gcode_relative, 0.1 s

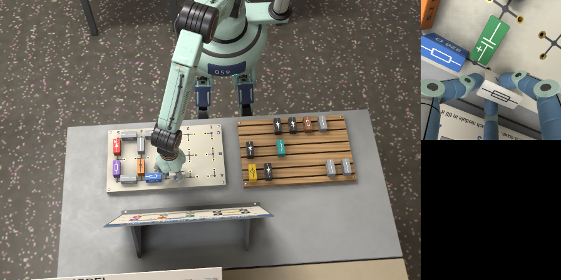R 492 -217 853, 0 1 -100, -1 100 1, 23, tips 0 -19 145, 17 10 145, -17 10 145. Base. Camera 1230 -128 2478, -46 2 -89, 7 100 -1

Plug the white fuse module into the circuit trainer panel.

G91 G1 X-0.4 Y0.3 Z-3.5 A0.0 B0.0 C0.0 S7.7
